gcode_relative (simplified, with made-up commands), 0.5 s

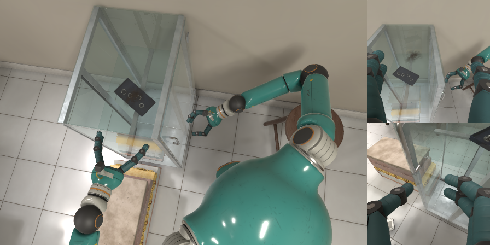R 428 -31 62, 25 82 -52, 95 -30 -1, 46, tips 0 -32 145, 12 31 146, -12 31 147. L 409 218 469, 63 -70 -32, -75 -66 -2, 126, tips 0 75 145, 12 -74 147, -12 -74 147. Camera 118 99 1292, 27 -8 -96, -56 -82 -9

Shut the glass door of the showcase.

M2
